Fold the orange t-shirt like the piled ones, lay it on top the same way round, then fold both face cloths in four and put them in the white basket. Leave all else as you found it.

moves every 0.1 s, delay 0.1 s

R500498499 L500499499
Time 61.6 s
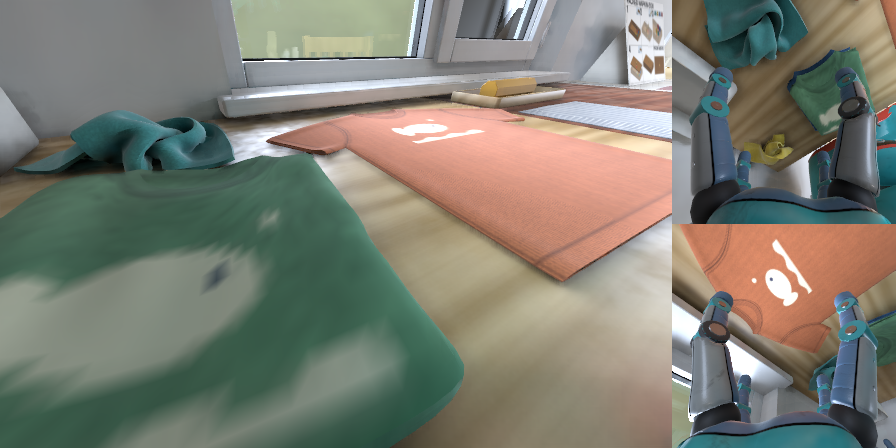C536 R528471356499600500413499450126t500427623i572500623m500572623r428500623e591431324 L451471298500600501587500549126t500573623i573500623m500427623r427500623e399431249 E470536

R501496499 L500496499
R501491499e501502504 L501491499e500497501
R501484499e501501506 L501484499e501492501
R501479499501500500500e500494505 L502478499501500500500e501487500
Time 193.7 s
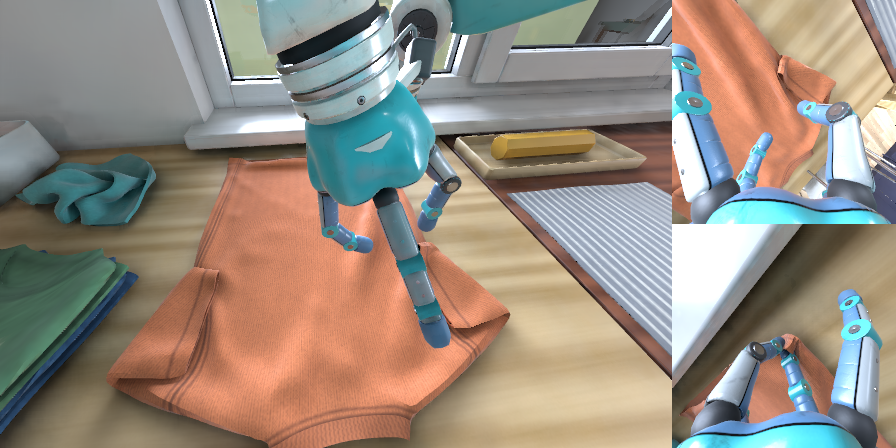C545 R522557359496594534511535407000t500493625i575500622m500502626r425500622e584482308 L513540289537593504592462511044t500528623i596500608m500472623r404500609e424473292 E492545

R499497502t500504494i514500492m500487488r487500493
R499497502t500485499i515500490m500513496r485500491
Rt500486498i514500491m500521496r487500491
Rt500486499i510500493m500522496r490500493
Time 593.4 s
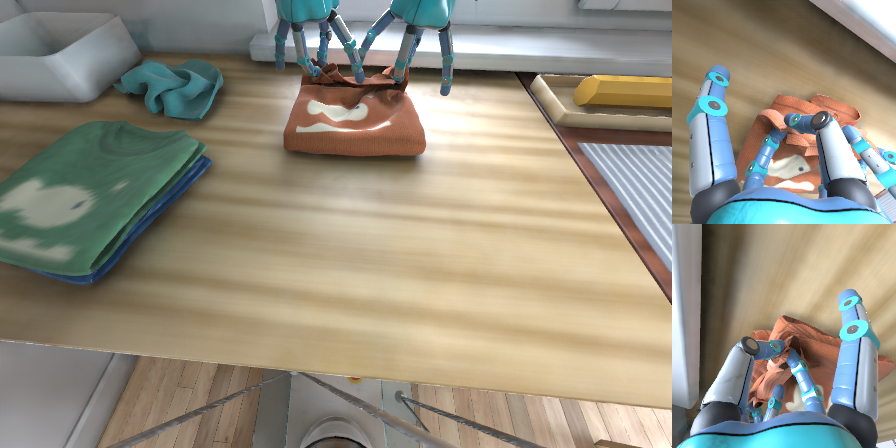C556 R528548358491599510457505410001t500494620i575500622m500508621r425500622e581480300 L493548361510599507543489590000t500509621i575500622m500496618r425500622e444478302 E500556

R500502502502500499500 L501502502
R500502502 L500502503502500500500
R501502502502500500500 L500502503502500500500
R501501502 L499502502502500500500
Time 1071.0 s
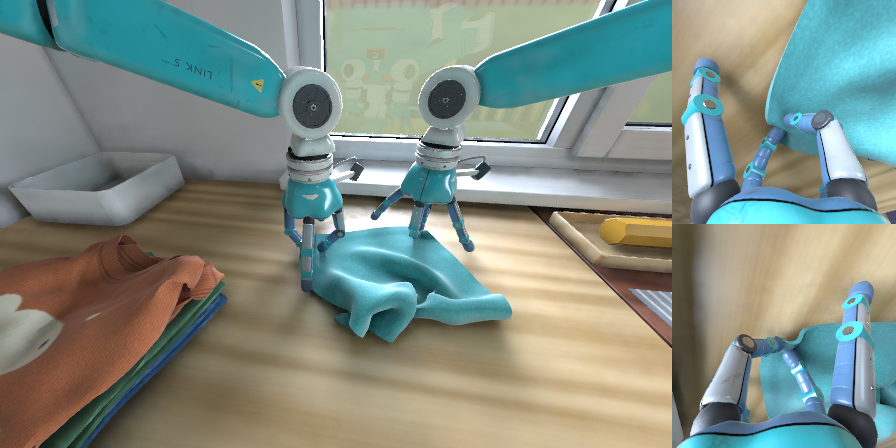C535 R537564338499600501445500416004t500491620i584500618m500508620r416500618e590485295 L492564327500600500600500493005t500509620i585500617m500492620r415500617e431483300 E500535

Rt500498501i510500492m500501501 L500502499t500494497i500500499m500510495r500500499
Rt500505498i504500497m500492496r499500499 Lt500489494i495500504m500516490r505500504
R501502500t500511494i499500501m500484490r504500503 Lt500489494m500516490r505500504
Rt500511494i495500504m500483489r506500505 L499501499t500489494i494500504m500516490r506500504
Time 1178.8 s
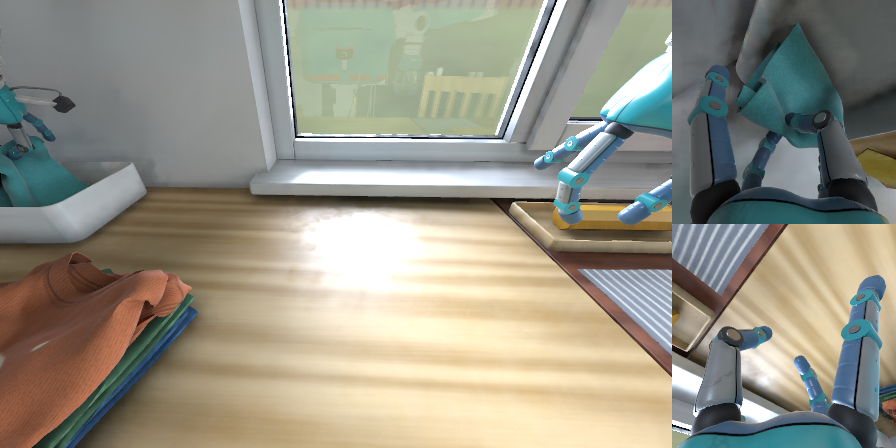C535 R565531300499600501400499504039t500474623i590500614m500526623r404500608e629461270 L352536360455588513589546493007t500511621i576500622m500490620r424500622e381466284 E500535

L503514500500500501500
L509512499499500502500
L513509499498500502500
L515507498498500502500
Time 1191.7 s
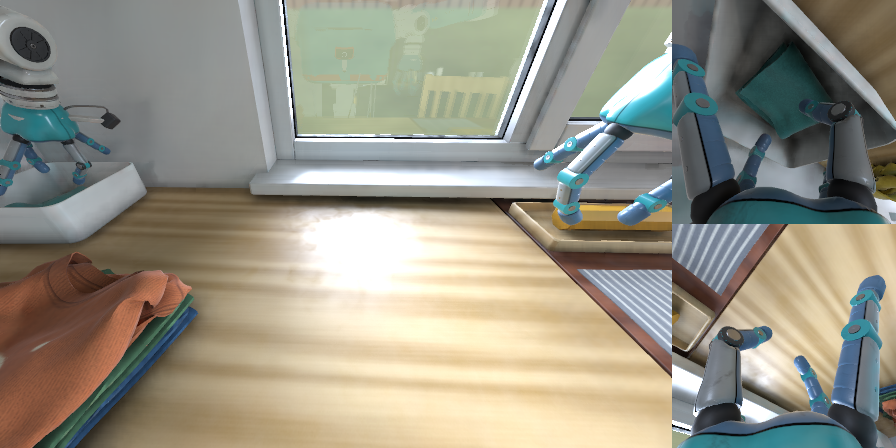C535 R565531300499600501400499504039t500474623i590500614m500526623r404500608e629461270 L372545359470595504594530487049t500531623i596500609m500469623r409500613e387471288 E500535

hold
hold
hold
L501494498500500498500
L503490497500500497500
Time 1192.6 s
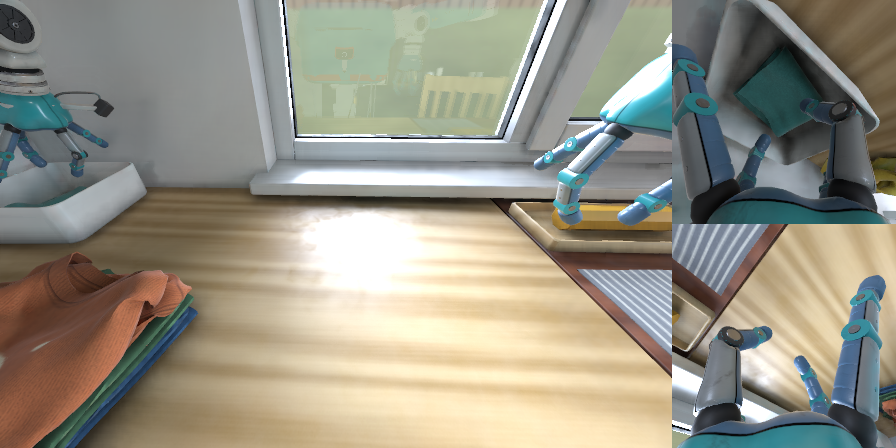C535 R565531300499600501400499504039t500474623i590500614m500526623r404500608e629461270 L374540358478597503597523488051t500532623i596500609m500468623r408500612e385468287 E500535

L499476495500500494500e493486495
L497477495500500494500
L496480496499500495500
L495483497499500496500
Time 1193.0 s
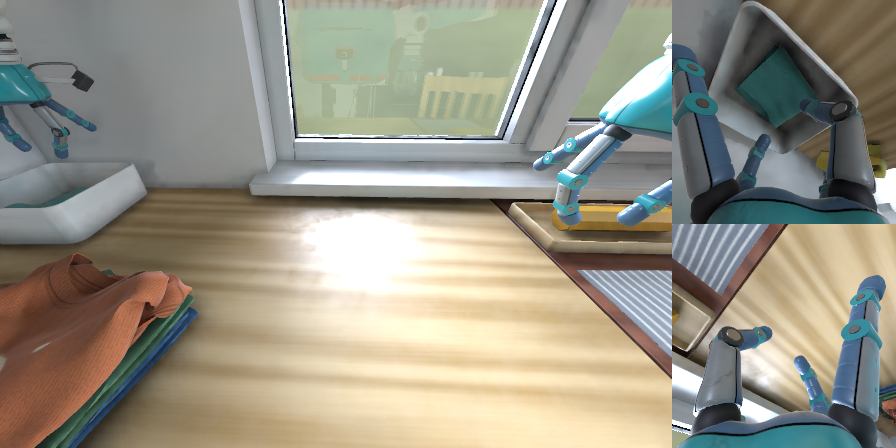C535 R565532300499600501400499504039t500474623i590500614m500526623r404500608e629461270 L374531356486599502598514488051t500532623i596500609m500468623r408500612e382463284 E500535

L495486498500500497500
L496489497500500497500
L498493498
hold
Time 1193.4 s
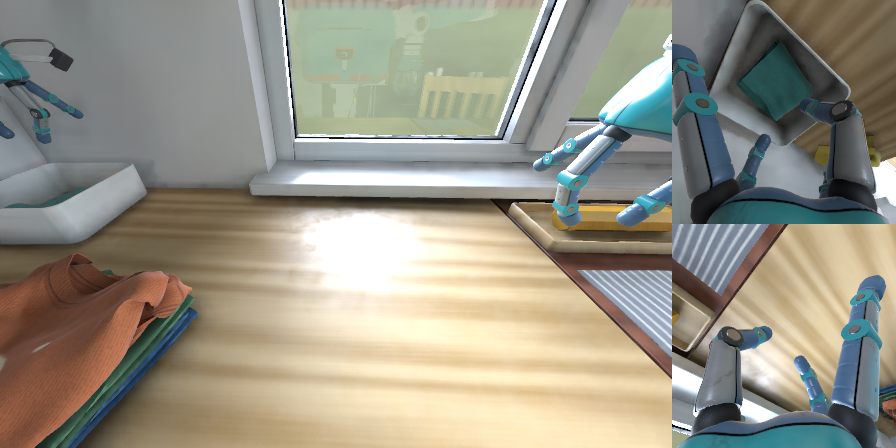C535 R565532300499600501400499504039t500474623i590500614m500526623r404500608e629461270 L372526355492600501599509488051t500532623i596500609m500468623r408500612e381461283 E500535

hold
hold
L499498493500499500500
L499499486
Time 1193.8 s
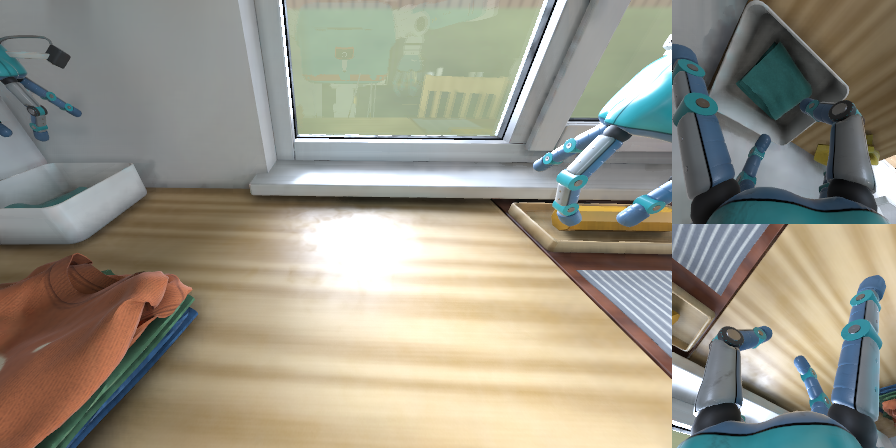C535 R565532300499600501400499504039t500474623i590500614m500526623r404500608e629461270 L372525355492600501599508488051t500532623i596500609m500468623r408500612e381461283 E500535

L499499479500498499500
L500498474500498499500
L501498469500497498500
L501499465499497498500
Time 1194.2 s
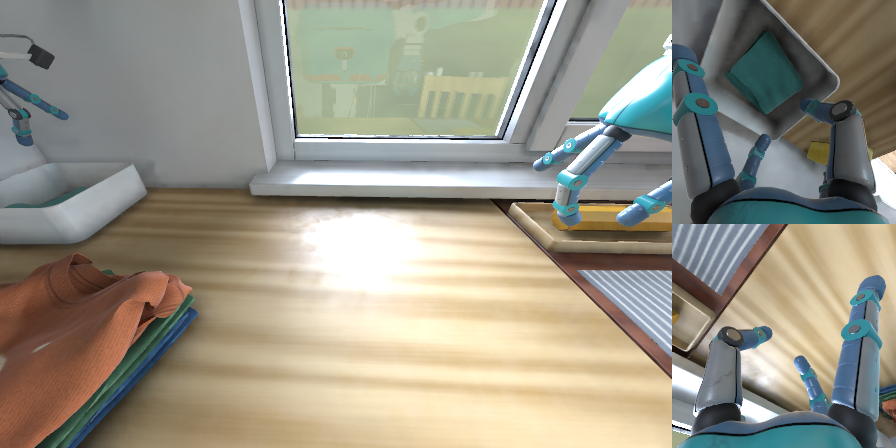C535 R565532300499600501400499504039t500474623i590500614m500526623r404500608e629461270 L371525347492600501599508490051t500532623i596500609m500468623r408500612e373458276 E500535

L500499463499497498500
L499499463500497498500
L499499463500497498500
L499499463499498498500
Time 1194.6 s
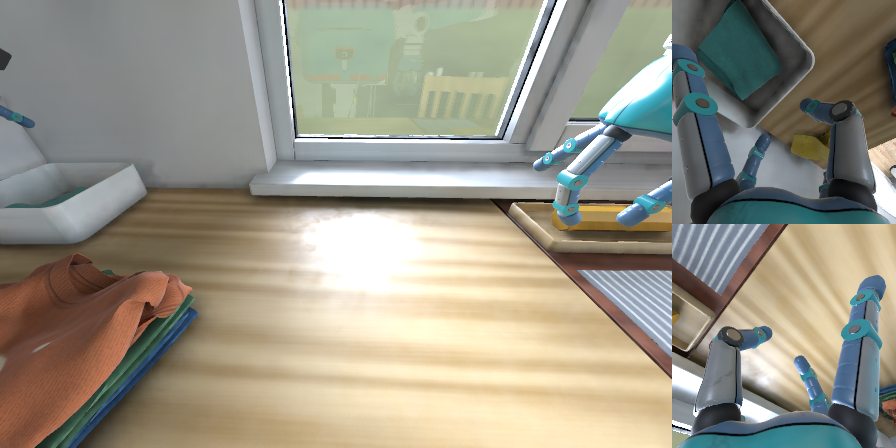C535 R565532300499600500400499504039t500474623i590500614m500526623r404500608e629461270 L371525332495600501600505494051t500532623i596500609m500468623r408500612e364454262 E500535

L499501463499499498500
L499503463
L499504464500500498500
L499505465
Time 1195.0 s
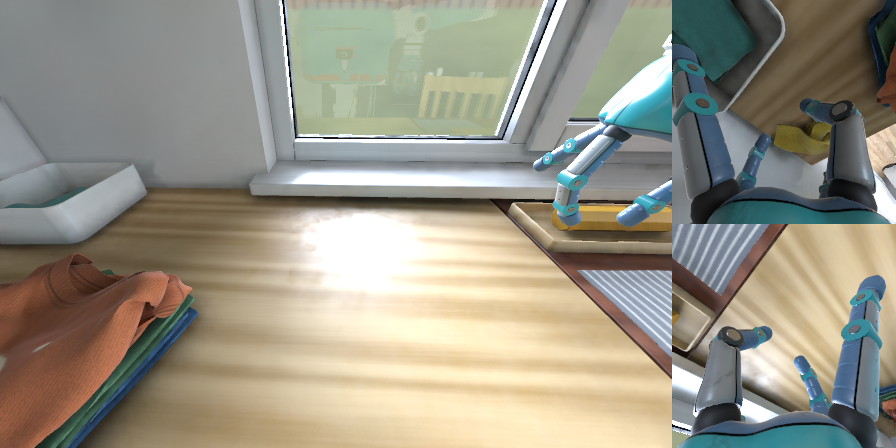C535 R565532300499600500400499504039t500474623i590500614m500526623r404500608e629461270 L371526317497600500600503496051t500532623i596500609m500468623r408500612e358452249 E500535

L499506468
L499505473499500499500
L500504479
L500502485500500499500
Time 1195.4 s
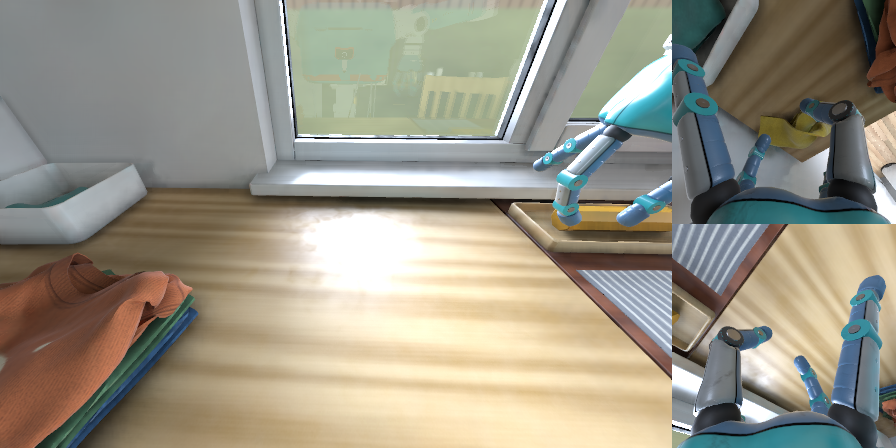C535 R565532300499600501400499504039t500474623i590500614m500526623r404500608e629461270 L370529303499600500600501496051t500532623i596500609m500468623r408500612e355450237 E500535

L500501491
hold
hold
hold
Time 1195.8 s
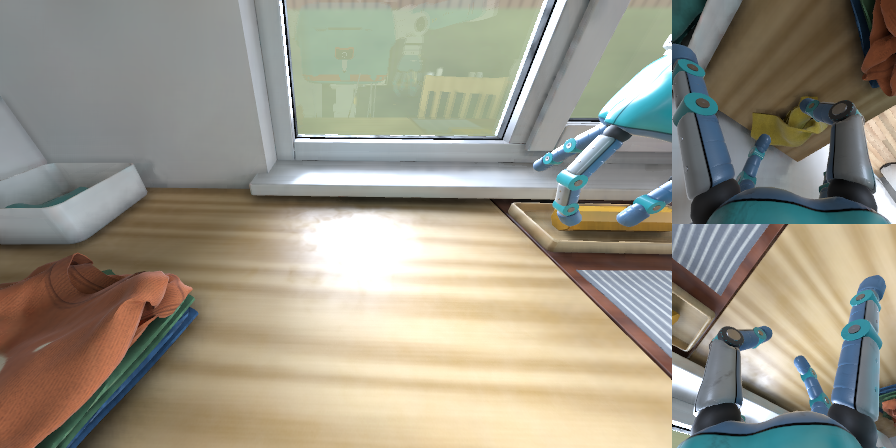C535 R565532300499600501400499504039t500474623i590500614m500526623r404500608e629461270 L370530299499600500600501496051t500532623i596500609m500468623r408500612e355450234 E500535

E507498
E529494
E562489
E595483
E621478
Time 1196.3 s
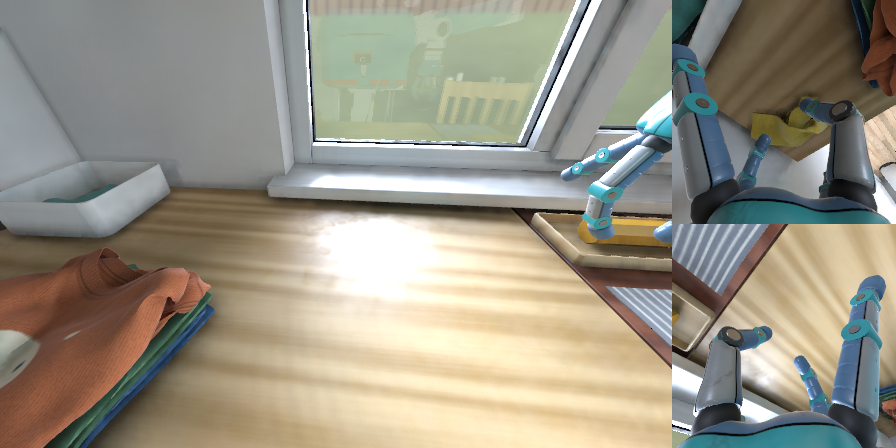C534 R572532293500600501401499514039t500474623i590500614m500526623r404500608e633462256 L378531312499600500599501486051t500532623i596500609m500468623r408500612e356450249 E506534

E635475
E633476
E617479
E588484
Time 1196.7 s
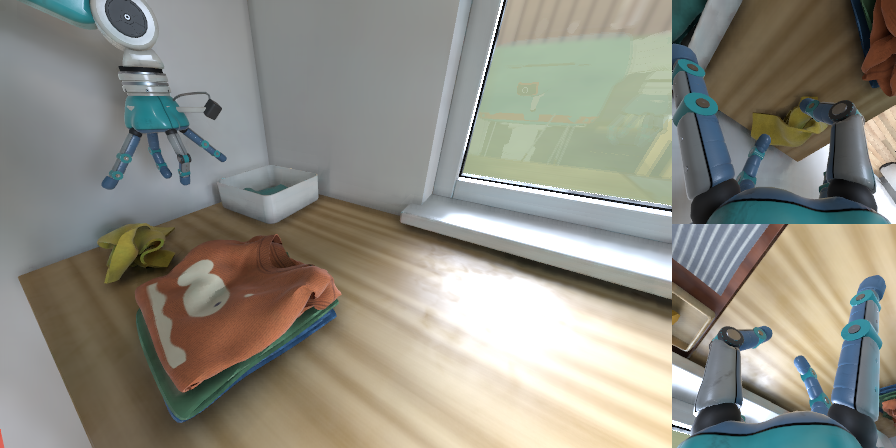C528 R595534246500600501423499564039t500474623i590500614m500526623r404500608e628464183 L439533362499600500577501437051t500532623i596500609m500468623r408500612e387452319 E537528

E552490
hold
hold
hold
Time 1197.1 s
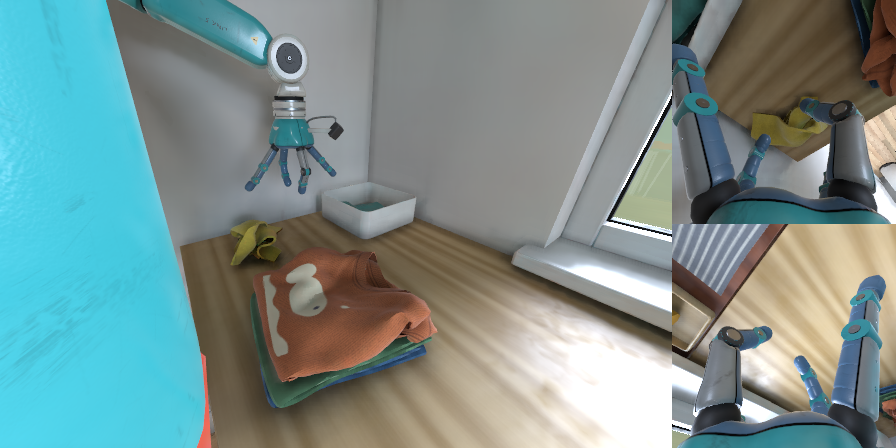C525 R595535216500600501445499584039t500474623i590500614m500526623r404500608e608465147 L481534374499600500555501417051t500532623i596500609m500468623r408500612e419453348 E554525

hold
hold
hold
L497500503500499500500
L493502505501499501500t500499500m500501500
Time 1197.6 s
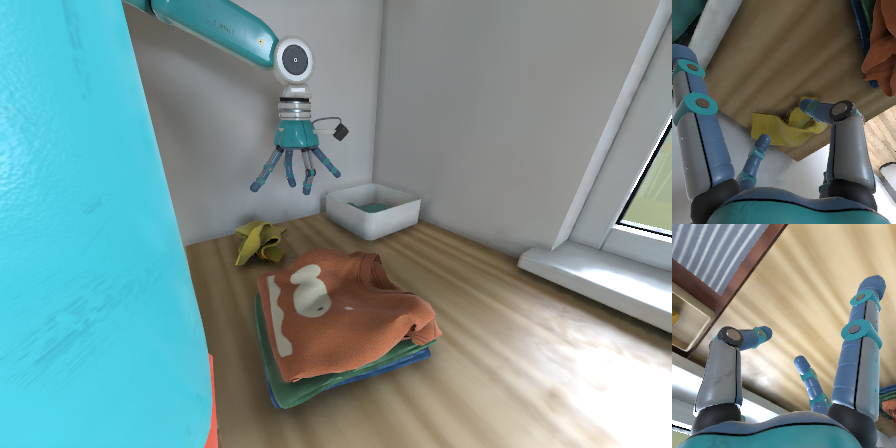C525 R595535216500600501446499584039t500474623i590500614m500526623r404500608e608465146 L482534374499600500554501416051t500532623i596500609m500468623r408500612e420453349 E555525

L490505507501499501500
L489507509502498501500m500502500
L486509511502497501500m500501500r497500497
L485512511503497502500t500499500m500502500r496500496
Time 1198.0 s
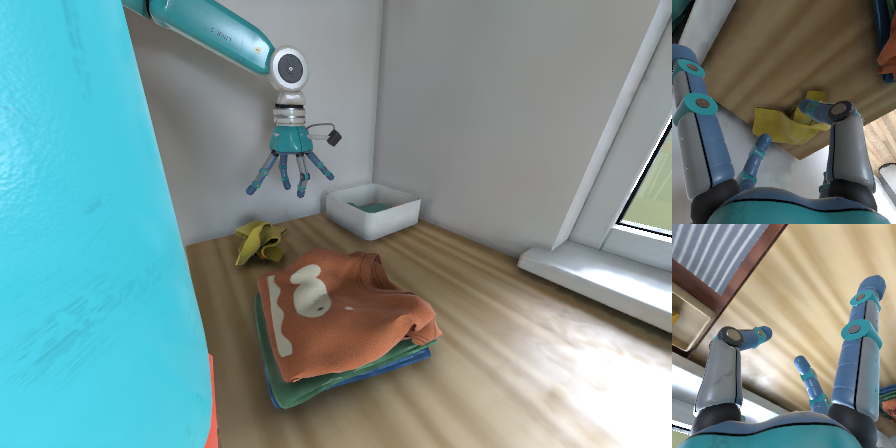C525 R595535216500600501446499584039t500474623i590500614m500526623r404500608e608465146 L478537378498600502557503418049t500531623i596500609m500469623r408500612e420454349 E555525

L485513511503498502500m500501500r497500497
L487514510503498502500t500499500m500502500r496500496
L487514510503497502500m500499500r497500497
L488515509502497501500m500499500
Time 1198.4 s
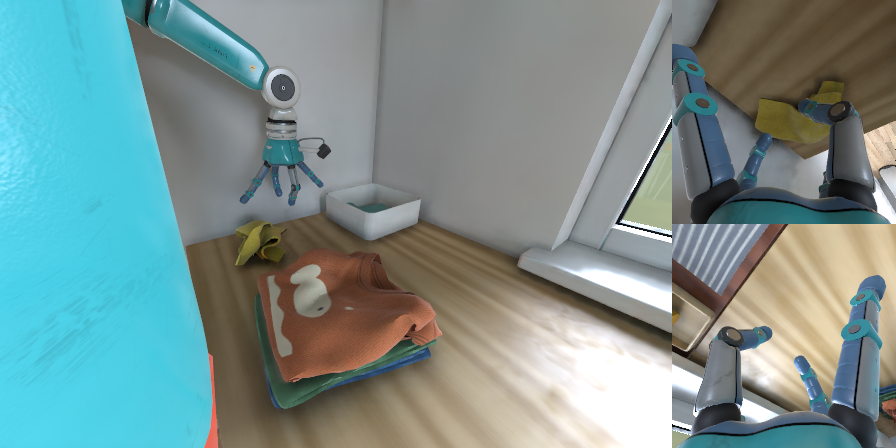C525 R595535216500600501446499584039t500474623i590500614m500526623r404500608e608465146 L472544383495600506560508420046t500530623i596500609m500471623r408500612e419455349 E555525

L488516508m500499500
L489517507
L492516506
L493514505
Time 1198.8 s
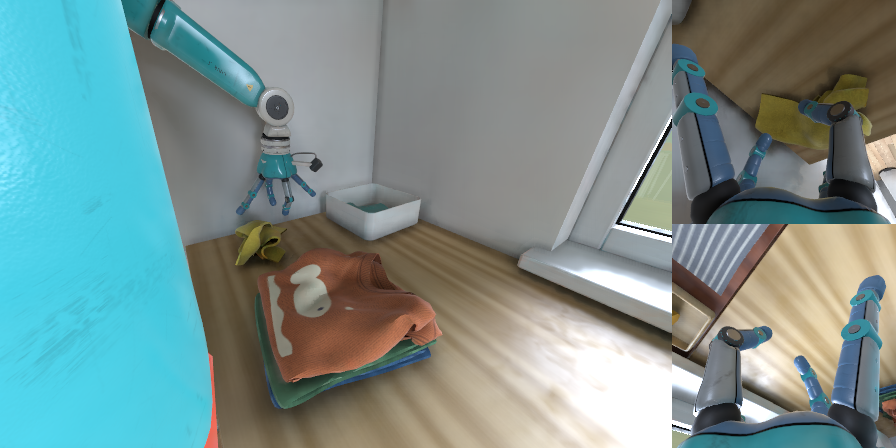C525 R595535216500600501446499584039t500474623i590500614m500526623r404500608e608465146 L468551387494600507561509422047t500530623i596500609m500470623r409500613e420457350 E555525

L495511504501500500500
L496508502
L498503501
L499500500
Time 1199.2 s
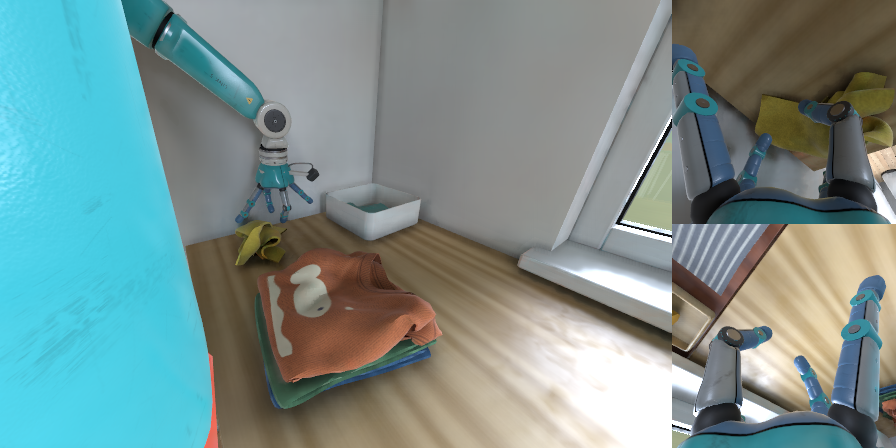C525 R595535216500600501446499584039t500474623i590500614m500526623r404500608e608465146 L466556388494600508561510422047t500530623i596500609m500470623r409500613e422459351 E555525

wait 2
L500501500
L500503500
L499505499
L499506499
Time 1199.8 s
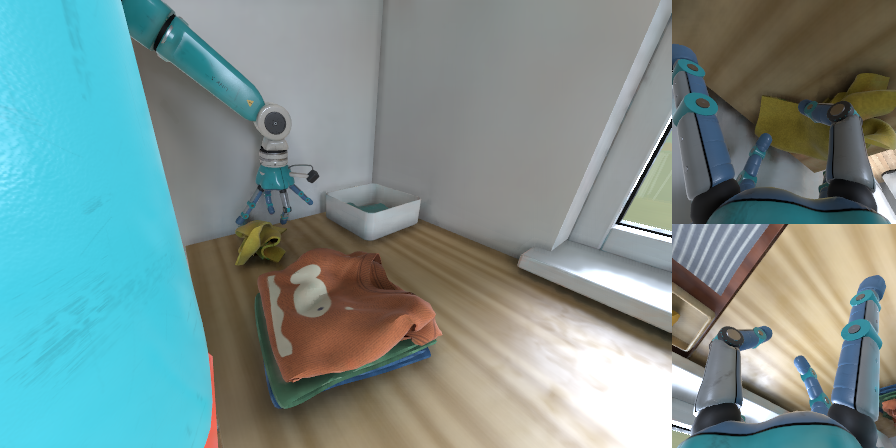C525 R595535216500600501446499584039t500474623i590500614m500526623r404500608e608465146 L466557388494599508561510422047t500530623i596500609m500470623r409500613e422459351 E555525

L500508499
L500510499
L500511499
L499511499500500501500
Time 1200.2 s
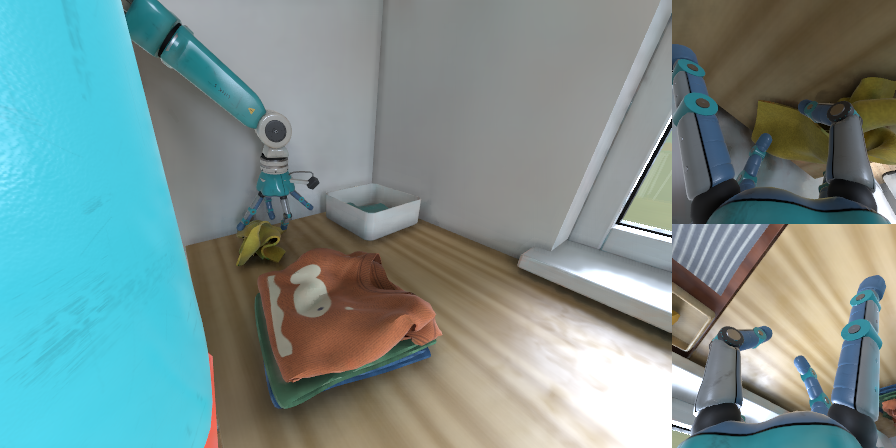C525 R595535216500600501446499584039t500474623i590500614m500526623r404500608e608465146 L466561388494600508561510422047t500530623i596500609m500470623r409500613e424461352 E555525

L499510499
L500508500
L500505500r496500496
L500504499r495500496
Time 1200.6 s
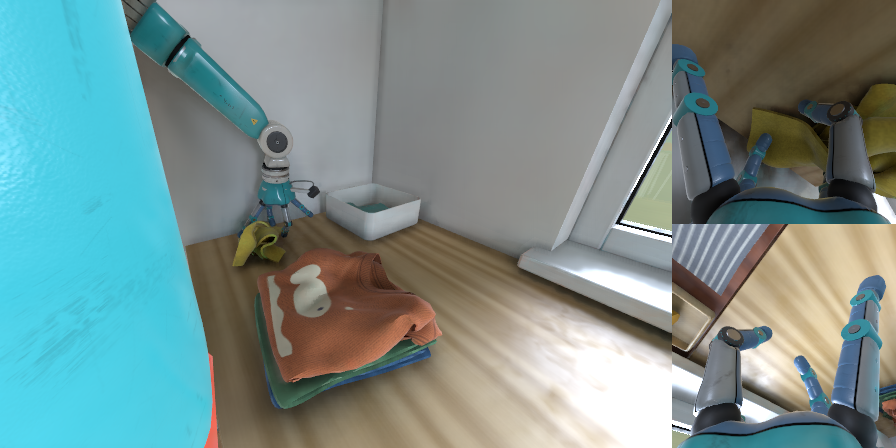C525 R595535216500600501446499584039t500474623i590500614m500526623r404500608e608465146 L466566388493599508561510422047t500530623i596500609m500470623r409500613e426463354 E555525

Lr494500495
Lr494500494
Lr496500495
Lr497500496
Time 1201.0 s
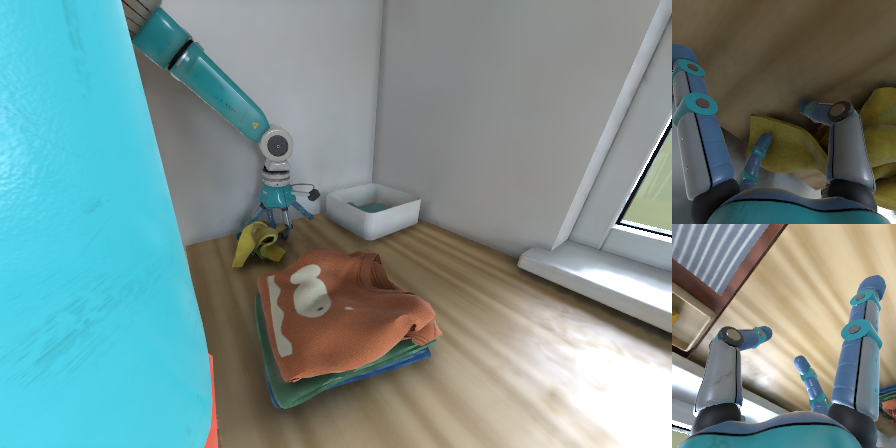C525 R595535216500600501446499584039t500474623i590500614m500526623r404500608e608465146 L466567388493599508561510422047t500530623i596500609m500470623r404500608e426464354 E555525

Lr497500496
Lr497500496
L499499500r497500496
L499502500500500499500r497500496
L499503501r497500495
L499502500500500499500r498500495
Lr498500495
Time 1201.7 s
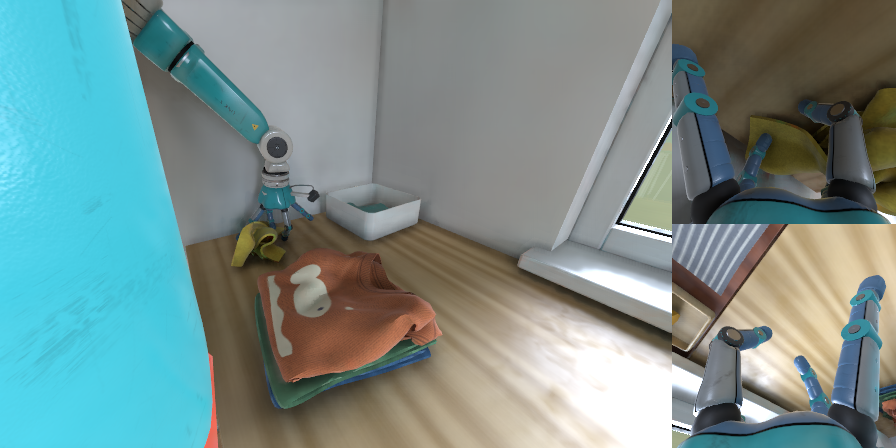C525 R595535216500600501446499584039t500474623i590500614m500526623r404500608e608465146 L466568388494600507561510422047t500530623i596500609m500470623r403500608e426465354 E555525

Lr497500495
L500501500r496500494
Lr496500493
L499501500r496500493
Lr496500493
Lm500501500r499500498
L499502501501500500500t500496499m500507498r503500503
L498502501t500491497i497500502m500515495r506500506
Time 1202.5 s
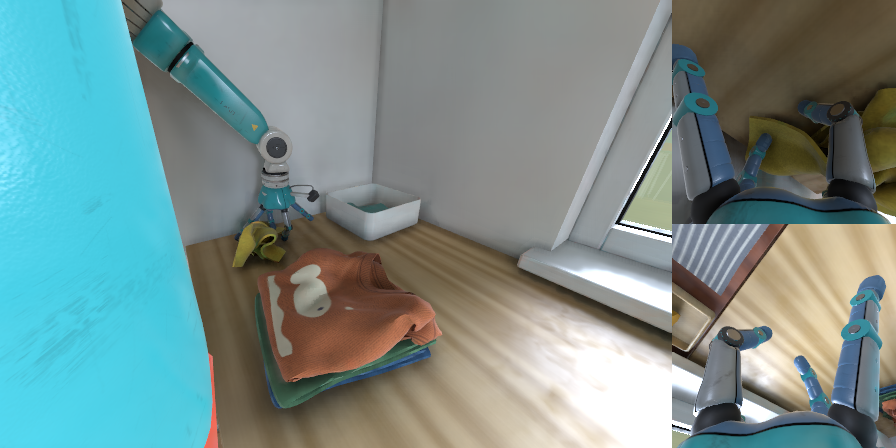C525 R595535216500600501446499584039t500474623i590500614m500526623r404500608e608465146 L466568388495600507561509422046t500529623i596500609m500470623r401500605e426465354 E555525

L498501502501500501500t500485495i495500504m500522491r507500506
L498500502t500485494i495500504m500520491r507500506
L499499501502500501500t500488495i495500504m500516493
L498500501t500493498i495500504m500508498r505500504
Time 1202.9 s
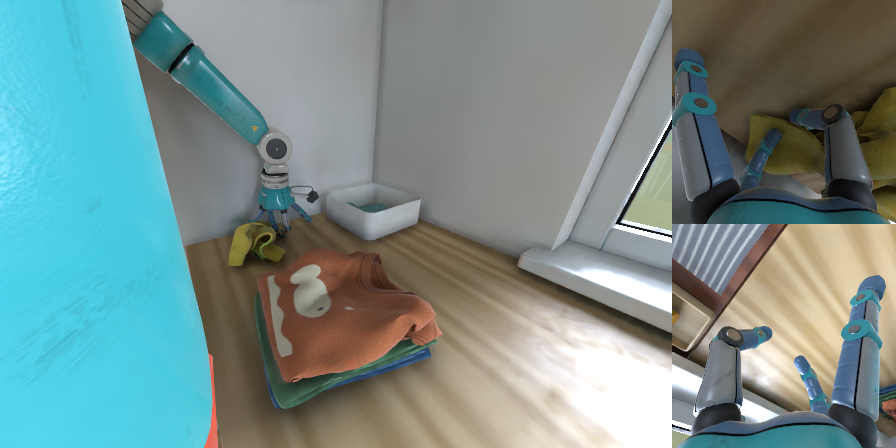C525 R595535216500600501446499584039t500474623i590500614m500526623r404500608e608465146 L465569389494599508561510422012t500515618i592500612m500490616r406500611e427465354 E555525

L499501502t500498501i494500504m500501502r506500505
L499501502501500500500t500501503i494500504m500497504r507500505
L499500501502500501500t500501503i494500504m500496504
L498501501t500500502i495500503m500497504
